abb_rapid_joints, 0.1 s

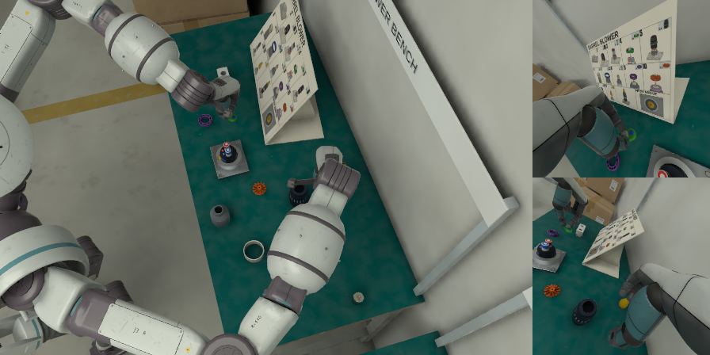R joints -41 115 84 90 107 -60 -20, 813 -380 157, 0 -1 -100, 73 68 0, 73, tips 21 11 153, 30 104 155, 5 105 155. L joints 151 22 -111 106 73 -84 108, 760 -17 133, -1 1 -100, -91 -41 0, 1, tips 21 -41 153, 24 -70 155, 9 -54 80. Torso joints 281. Base. Camera 330 -762 1340, 28 36 -89, 78 -63 -2
T_ROB_R: MoveAbsJ [-41.3,115.3,83.7,90.1,107.2,-60.2,-20.3], vmax, fine, tool0;
T_ROB_R: g_MoveTo 72.8;
T_ROB_R: Set_thumb [21.3,11.2,153.3];
T_ROB_R: Set_index [29.7,104.3,154.9];
T_ROB_R: Set_middle [5.4,104.5,154.5];
T_ROB_L: MoveAbsJ [150.7,22.3,-110.9,106.3,73.3,-84.1,107.9], vmax, fine, tool0;
T_ROB_L: g_MoveTo 1.1;
T_ROB_L: Set_thumb [21.2,-40.6,152.9];
T_ROB_L: Set_index [24.4,-69.9,154.8];
T_ROB_L: Set_middle [8.5,-54.4,80.2];
Set_torso [281.5];
Set_base [0.0,0.0,0.0];

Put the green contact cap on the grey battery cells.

T_ROB_R: g_MoveTo 73.1;
T_ROB_R: Set_thumb [21.4,11.6,153.5];
T_ROB_R: Set_index [29.7,105.1,154.9];
T_ROB_R: Set_middle [5.4,104.7,154.5];
T_ROB_L: MoveAbsJ [150.9,24.7,-108.9,110.2,71.3,-76.6,96.2], vmax, fine, tool0;
T_ROB_L: g_MoveTo 0.0;
T_ROB_L: Set_thumb [22.2,-49.8,150.2];
T_ROB_L: Set_index [25.4,-60.9,151.8];
T_ROB_L: Set_middle [8.5,-56.4,78.2];
Set_base [-0.1,-0.1,0.0];
